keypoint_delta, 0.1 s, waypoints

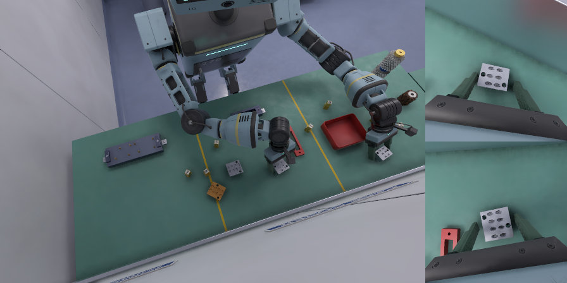R 239 826 231, 20 92 -34, -86 1 -51, 78. L 660 831 282, 30 80 -51, -86 0 -51, 78. Base. Camera 1647, -5 92 38, 100 5 0

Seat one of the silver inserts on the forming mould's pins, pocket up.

R502501499499500500499500500 L504500496496500498504500502 B500500500
